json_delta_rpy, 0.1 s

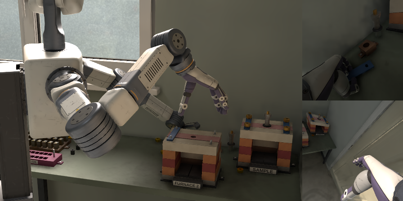R 419 -381 491, 0 0 -100, 100 0 0, 96, tips 15 -12 123, 21 106 124, 4 106 125, -13 107 122, -28 104 102. L 694 402 -4, 10 -9 -99, -68 -73 0, 12, tips 18 -27 106, 18 -64 108, 6 -44 70, -10 -40 62, -21 -39 56. Base. Camera -40 -1502 896, 26 92 -30, 96 -27 0

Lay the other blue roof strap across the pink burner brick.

{"left": {"position": {"x": 0.5, "y": 0.2, "z": 5.5}, "grip": 0.00, "thumb": {"thumb_x": -0.9, "thumb_y": 1.4, "thumb_z": -0.2}, "middle": {"middle_x": 0.0, "middle_y": 0.0, "middle_z": -1.7}, "ring": {"ring_x": 0.1, "ring_y": 0.1, "ring_z": -1.6}, "little": {"little_x": -0.5, "little_y": -0.1, "little_z": -1.6}}}
